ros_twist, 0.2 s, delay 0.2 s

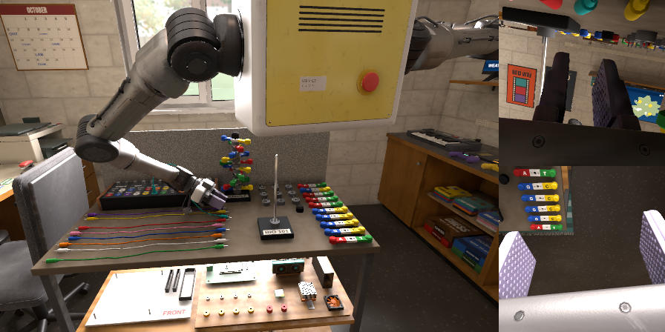R 366 -420 471, 0 0 -100, 0 -100 0, 94. L 330 163 64, -35 -79 -50, 91 -40 0, 24. Camera -514 268 528, 91 -23 -36, -25 -97 -1

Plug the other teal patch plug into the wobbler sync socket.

right_twist: {linear: {x: 0.000, y: 0.000, z: 0.000}, angular: {x: 0.00, y: 0.00, z: 0.00}}
right_gripper: {position: 0.094}
left_twist: {linear: {x: -0.003, y: 0.004, z: -0.031}, angular: {x: 0.00, y: 0.00, z: -0.08}}
left_gripper: {position: 0.024}
